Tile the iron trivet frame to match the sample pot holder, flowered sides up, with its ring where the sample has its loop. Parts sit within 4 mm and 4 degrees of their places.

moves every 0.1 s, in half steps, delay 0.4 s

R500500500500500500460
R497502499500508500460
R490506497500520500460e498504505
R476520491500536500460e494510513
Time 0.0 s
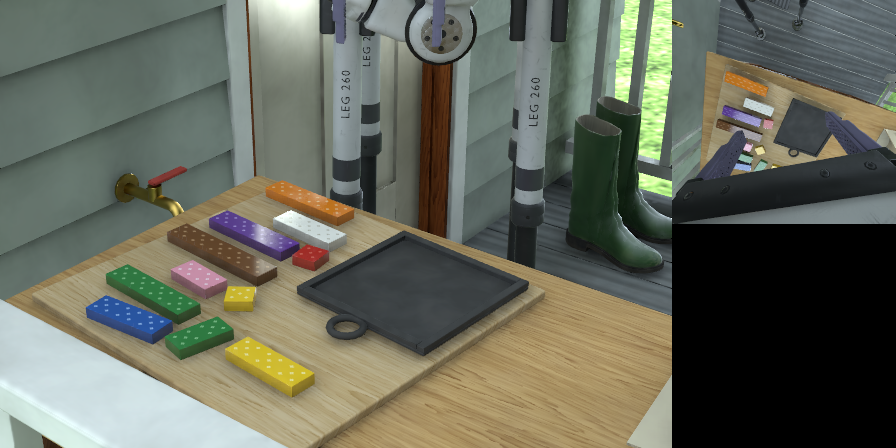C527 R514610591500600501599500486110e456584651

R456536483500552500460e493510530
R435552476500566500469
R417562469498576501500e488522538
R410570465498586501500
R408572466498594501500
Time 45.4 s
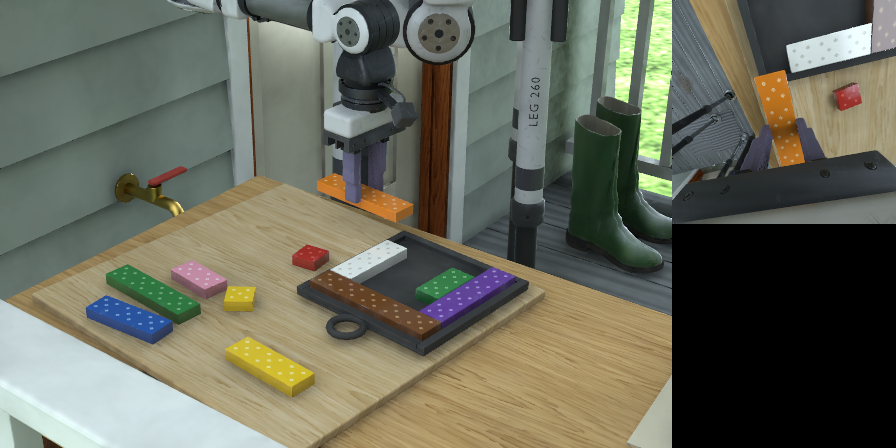C527 R509662586499600501431500427034e448606655

R546512450
R533514466499502498500
R517514481
R506510492
R501508497
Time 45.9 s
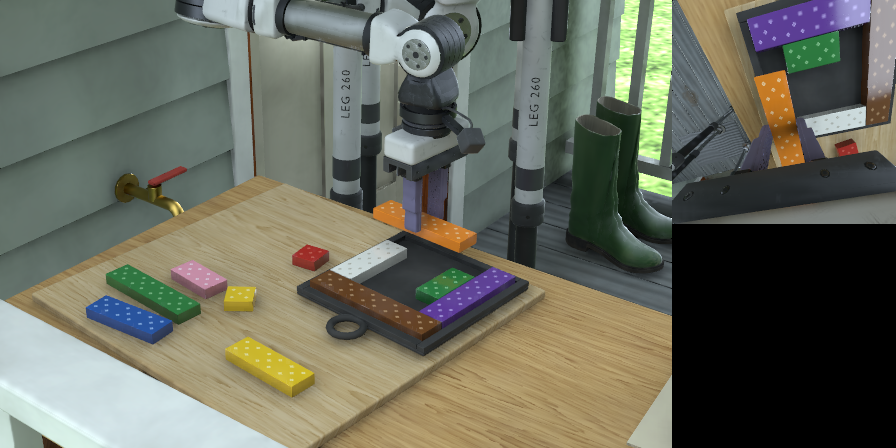C527 R527663567500600500431500427034e455602625

R500506500
hold
R501502502
hold
R500500500
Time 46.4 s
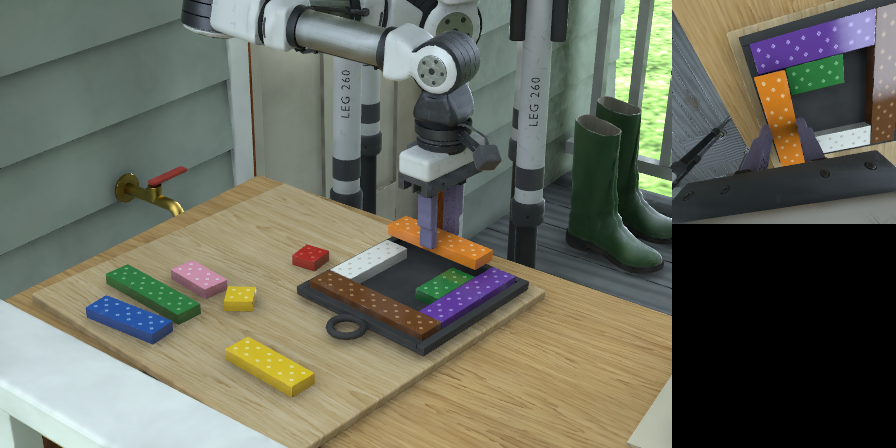C527 R530667564500600500431500428034e458603618

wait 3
R500500500
R500502500501498502500
R500504500501498504500
R500506500
R499506498
R499508496
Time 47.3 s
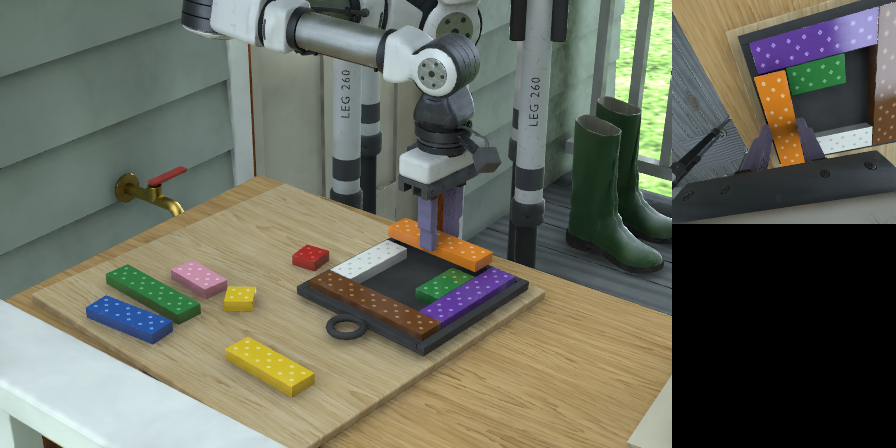C527 R530667564500600500431500428034e458604618

R499508496
R499508498
R500508500
R500510500
R501508502
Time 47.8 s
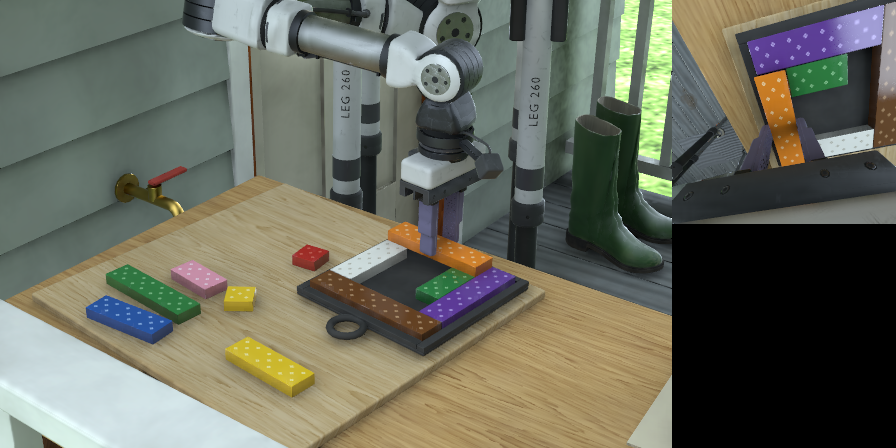C527 R530669563499600501431500427034e459604617

R501506502
hold
R500498500
R500498500
hold
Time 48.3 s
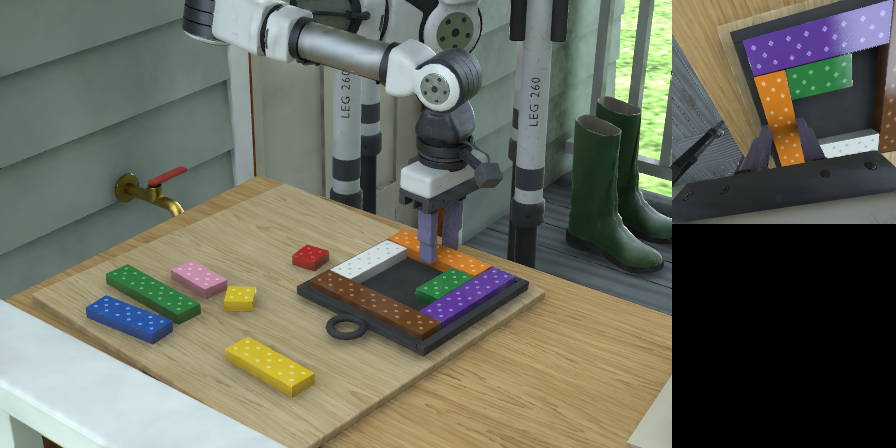C527 R530672563499600501431500427034e459605616

hold
hold
hold
R500500500500500500510
R500500500500500500508
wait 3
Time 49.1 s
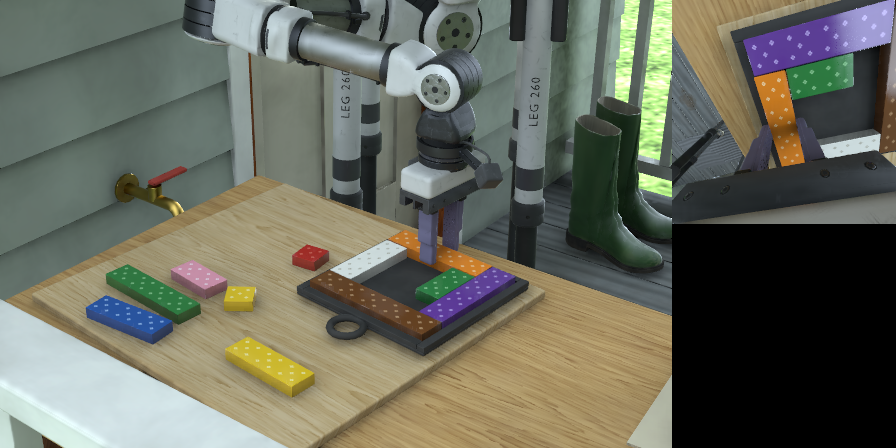C527 R530672563499600501431500427034e459605616

hold
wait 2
R500494500
R498484501
R490462497500496500500
R476446491500492500505
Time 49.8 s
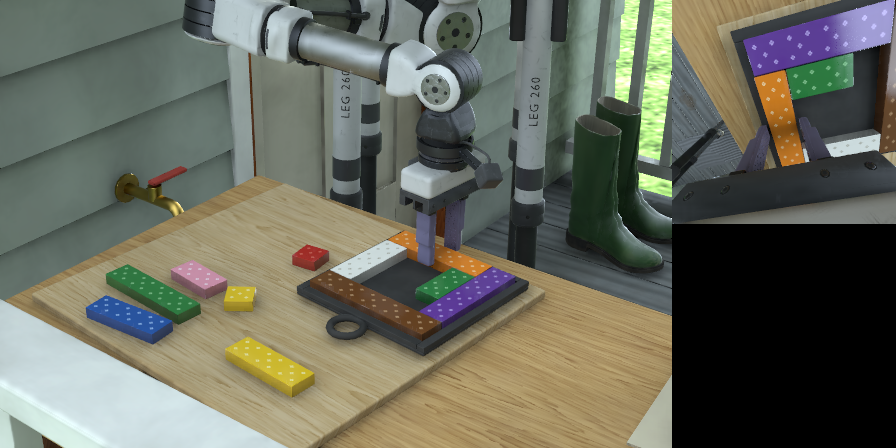C527 R530672563499600501431500427042e459605616

R442450480500486500500
R413464469500480500500
R397482464500474500500
R392494463500470500500
R390500464500466500500
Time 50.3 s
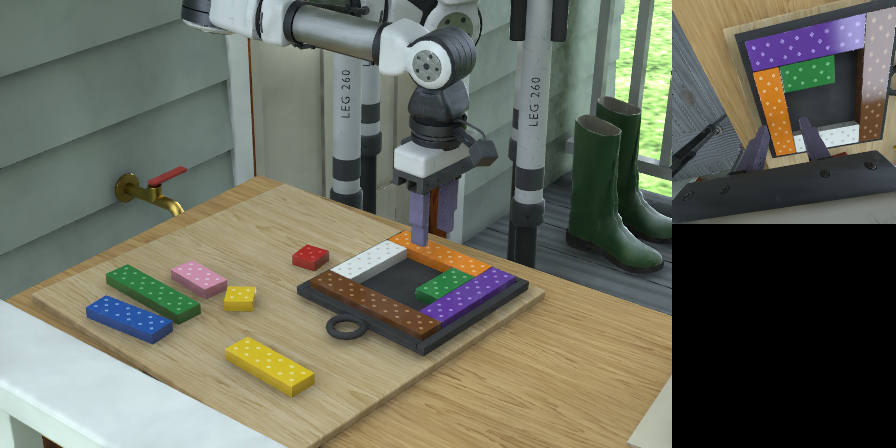C527 R527663562499600500435499424044e458602619

R390500462500464500500
R392500463500464500500
R394502462501464502500
R401508464501466502500
R411514469500468500500
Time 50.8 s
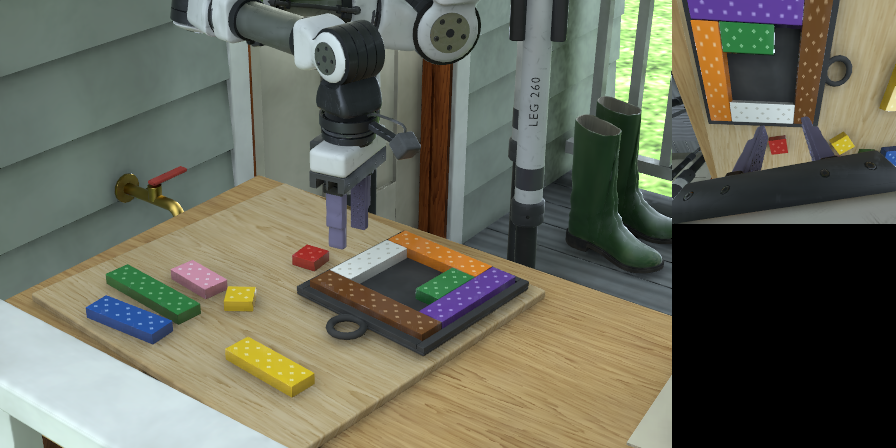C527 R499660552500600500457500410047e453605629

R435524476498474501500
R459530485498480501500
R480524492499486503500
R492516496
hold
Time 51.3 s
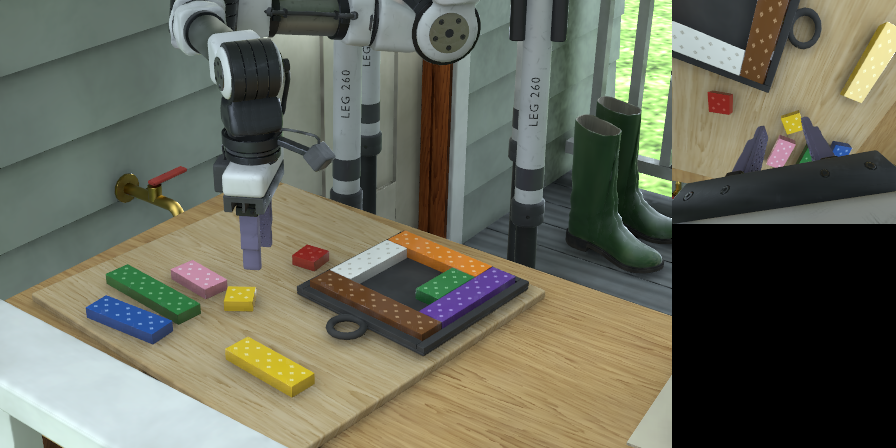C527 R471663543501600500488500401047e451611630

R502504499500500500500
hold
hold
hold
R500508500
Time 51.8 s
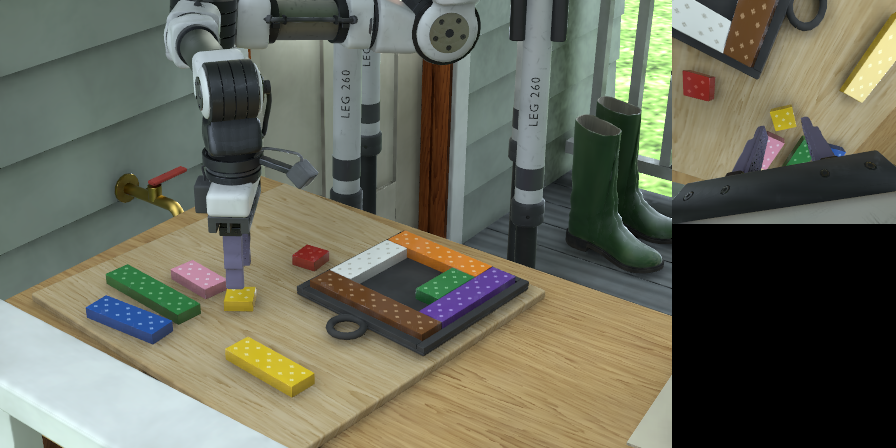C527 R469666542500600500495500400047e451613630

R500520500
R501530502
R501532502
R500526500
R500518500
R500510500
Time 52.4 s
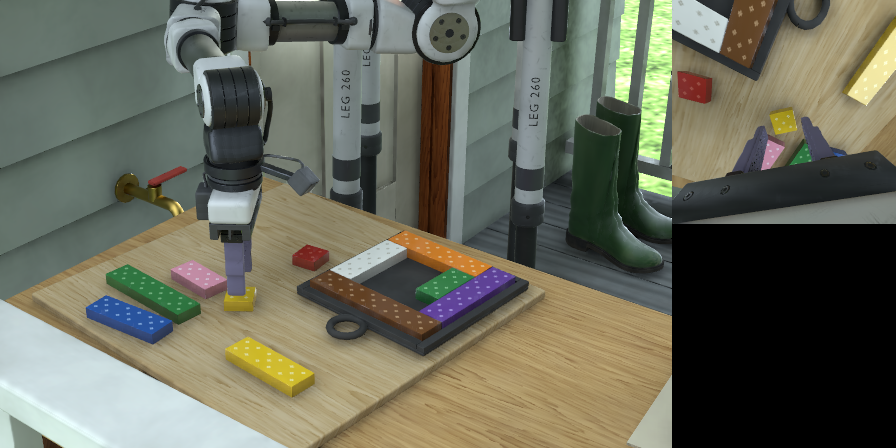C527 R469669542500600500495500400047e451614630

hold
hold
R500500500500498500476
hold
R500500500500500500500
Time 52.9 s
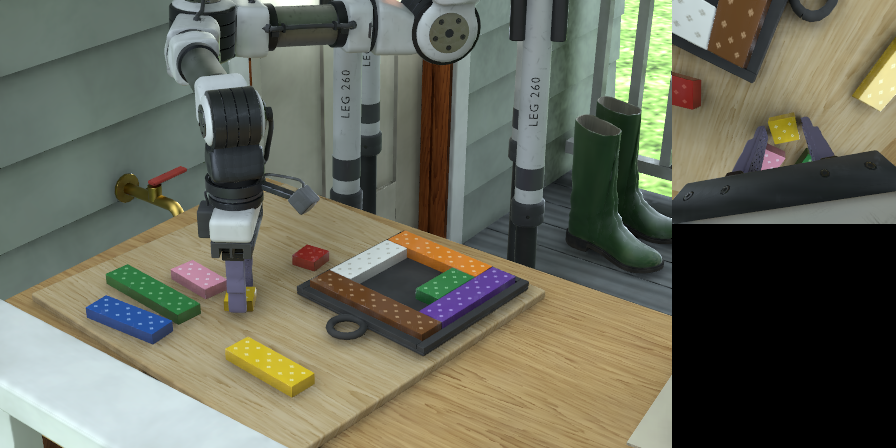C527 R469675542500600500495500400047e451617630

hold
hold
hold
hold
hold
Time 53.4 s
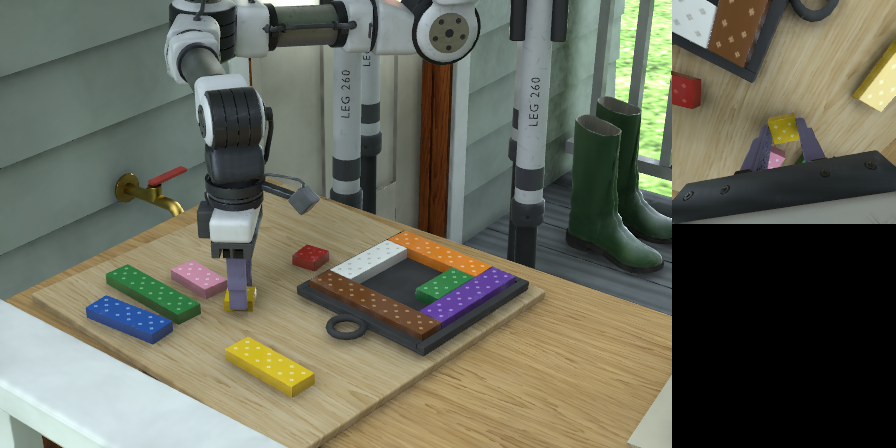C527 R469675542500600500495500400034e451617630

R500492500
R502484499
R507464502500504500500
R518450504500510500500
R546450512500518500500
R576464518500526500500
R594480523500532500500
R599492523499538498500e506492487
